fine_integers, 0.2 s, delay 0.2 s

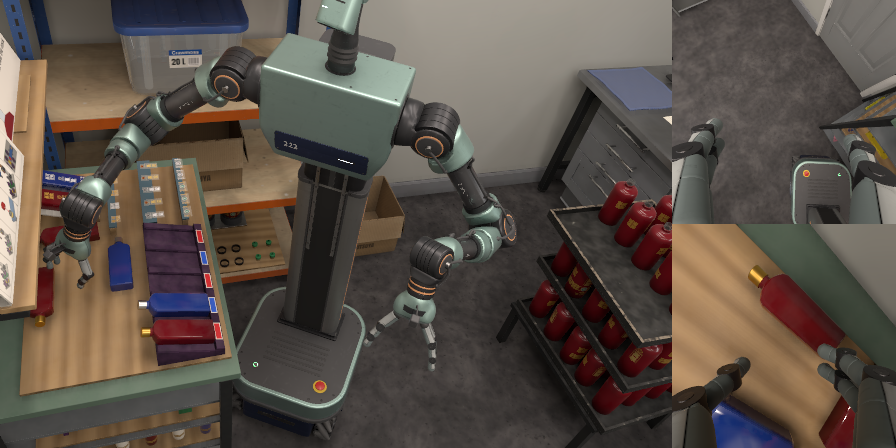R 427 -534 87, 14 -27 -95, -23 -95 23, 73, tips 0 -46 145, 12 44 146, -12 45 146. L 421 310 212, 43 0 -90, 0 -100 0, 126, tips 0 75 145, 12 -74 147, -12 -74 147. Base. Camera 1206 248 1331, -70 -12 -71, -29 95 13
42657,-53413,8684,28623,-3031,2472,7321,0,-4571,14523,1151,4432,14630,-1152,4489,14639,42148,30983,21234,30623,46,6974,12610,0,7513,14545,1151,-7408,14654,-1152,-7408,14654,0,0,0

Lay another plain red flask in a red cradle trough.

43215,-54216,8578,27830,4914,1579,7362,0,-4600,14524,1151,4466,14631,-1152,4523,14640,42158,30984,21242,30614,49,6980,12610,0,7515,14544,1151,-7410,14652,-1151,-7410,14652,-9,-7,-1
